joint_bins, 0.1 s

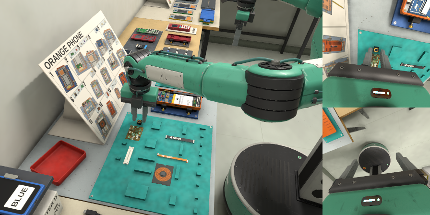R joints 92 36 -79 124 97 -99 88, 439 -105 959, 0 0 -100, 0 -100 0, 110. L joints 100 50 -115 78 100 -74 -55, 676 404 832, 1 0 -100, -99 -16 -1, 23. Torso joints 537. Base. Camera 423 982 1406, 23 -73 -64, -94 -34 6

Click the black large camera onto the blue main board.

128 128 128 128 128 128 128 255 127 128 128 128 128 129 128 53 128 128 128 128
